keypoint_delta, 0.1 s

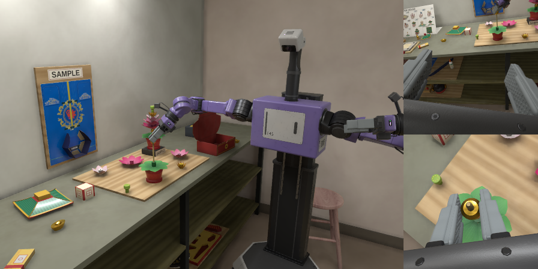R -226 421 1404, -66 73 -17, -26 -1 97, 25. L 488 246 985, -94 15 31, 34 35 87, 94. Camera 1446, 0 27 96, 100 -2 0

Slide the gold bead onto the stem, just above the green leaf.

R500555500500500503502500494 L500500500
